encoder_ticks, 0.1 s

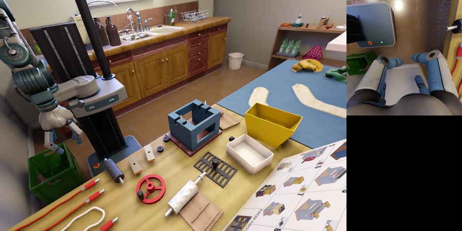R joints 79 -82 7 135 0 38 53, 365 -147 86, 0 0 -100, 65 -76 0, 56, tips 0 -18 158, 37 0 157, 0 57 158, -94 0 157. Torso joints 581. Base. Camera 1026 -45 524, -68 42 -60, 58 81 -10
2946,1111,2125,3581,2048,2484,2650,56,0,-18,158,37,0,157,0,57,158,-94,0,157,581,0,0,2048

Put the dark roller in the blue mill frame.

2947,1110,2123,3582,2048,2484,2650,56,0,-17,158,37,0,158,0,57,158,-94,0,158,581,59,2,2092
